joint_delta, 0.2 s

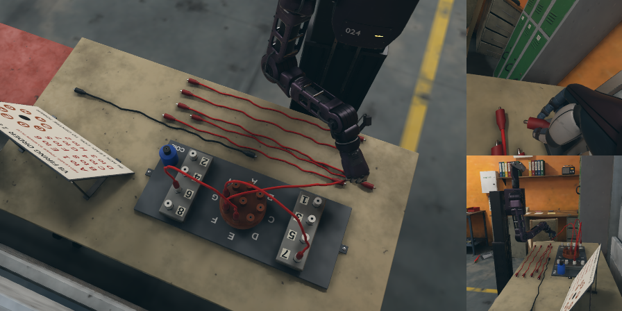R joints 2 10 -46 113 0 -62 19, 361 85 85, 8 15 -99, 83 53 15, 5, tips 10 26 104, 15 50 106, 6 38 53, -8 35 48, -18 34 43. Torso joints 791. Base. Camera 854 -160 1178, -40 -10 -91, -22 98 -1

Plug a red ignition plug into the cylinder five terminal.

R559486486473425450461495t503514496i500485494m500500501r500500500l500500500 B500500500
